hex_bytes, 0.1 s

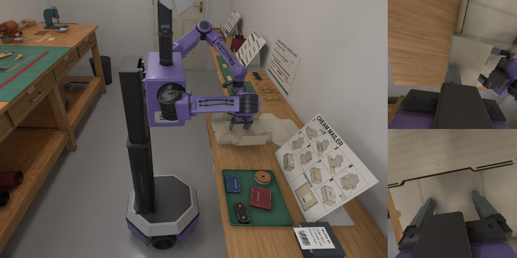R 310 822 1137, -4 94 33, 99 0 13, 94. L 294 735 1250, 2 99 -16, 13 -16 -98, 0. Base. Camera 841, 3 60 80, 100 -5 0

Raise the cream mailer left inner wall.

800800800800800800000800800800800800800FFF800800800
